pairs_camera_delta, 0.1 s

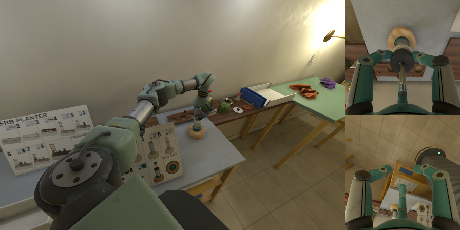R 614 258 270, 1 76 65, -96 19 -22, 55, tips 0 -36 147, 31 18 147, -31 18 147. L 167 3 771, -1 76 65, -61 51 -61, 49, tips 0 31 146, 28 -16 146, -30 -17 146. Base. Head 44 40. Camera 672, 0 -76 -65

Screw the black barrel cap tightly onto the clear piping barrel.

R: position x=+0 y=+0 z=+0 grip=-1 thumb thumb_x=+0 thumb_y=+0 thumb_z=+0 index index_x=+0 index_y=+0 index_z=+0 middle middle_x=+0 middle_y=+0 middle_z=+0 | L: position x=+0 y=+3 z=+2 rotation rx=+0.2 ry=+0.2 rz=-0.1 grip=-15 thumb thumb_x=+0 thumb_y=-14 thumb_z=-5 index index_x=-19 index_y=+9 index_z=-7 middle middle_x=+19 middle_y=+11 middle_z=-7
